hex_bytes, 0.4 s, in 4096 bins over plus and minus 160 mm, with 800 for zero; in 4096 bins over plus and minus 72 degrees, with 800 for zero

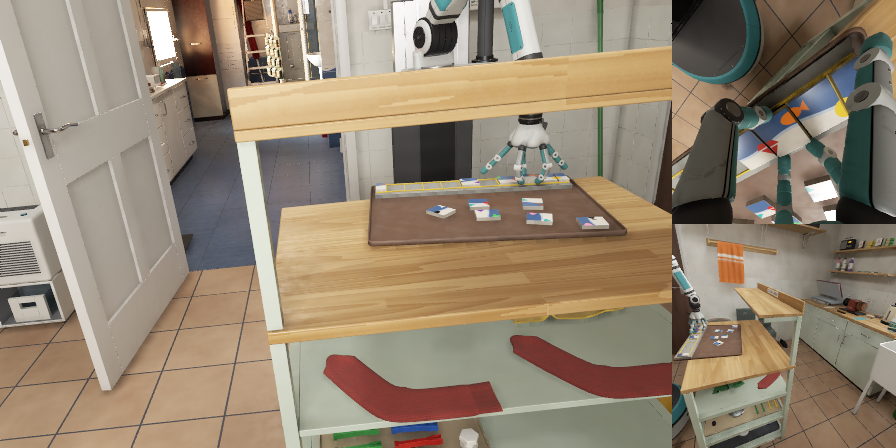R 491 462 1358, 0 100 0, -8 0 -100, 58, tips 0 -36 146, 110 -36 132, 21 31 146, -22 30 146, -110 -35 132. Base. Camera 496, -3 38 92, 100 9 0

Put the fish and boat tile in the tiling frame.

80780880C800800800A0980074184080080080084588F82E7B988C82E7F7800801800800800
